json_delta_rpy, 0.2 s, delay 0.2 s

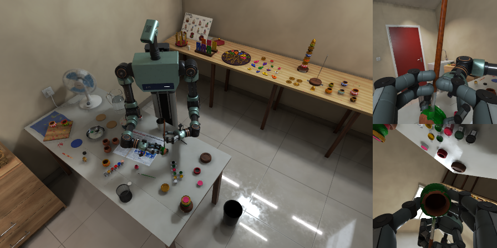R 543 13 190, 17 95 -27, -88 2 -48, 37, tips 0 -27 146, 12 27 146, -12 27 146. L 515 46 280, 43 -88 21, -86 -47 -20, 1, tips 0 10 129, 12 -7 131, -12 -8 130. Base. Camera 1446 210 1377, -69 -1 -72, 2 100 -3

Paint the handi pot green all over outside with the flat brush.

{"right": {"position": {"x": -0.1, "y": -0.3, "z": 0.5}, "rotation": {"roll": -4.9, "pitch": -20.6, "yaw": 6.8}, "grip": 0.17}, "left": {"position": {"x": 3.6, "y": -0.4, "z": 1.4}, "rotation": {"roll": 0.1, "pitch": 2.1, "yaw": -0.8}, "index": {"index_x": 0.0, "index_y": 0.4, "index_z": -1.3}}}
